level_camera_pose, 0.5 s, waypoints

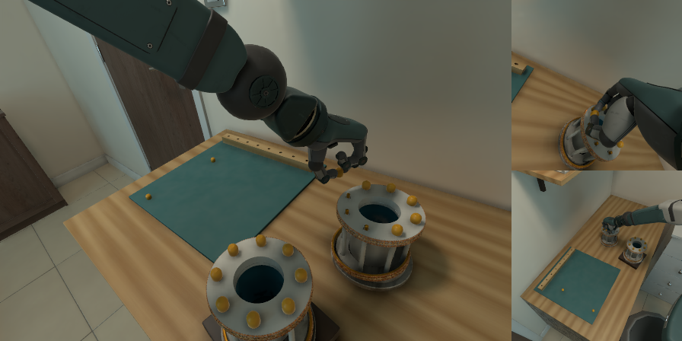R 109 269 348, 13 99 6, 91 -14 38, 2, tips 18 33 106, 18 57 108, 6 44 69. Base. Camera 425, -7 57 82, 99 13 0
R527567337513599506591486538002t500500500i500500500m500500500 B500500500

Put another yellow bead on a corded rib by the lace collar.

R530570333513599505592486538000t500501499i500497499
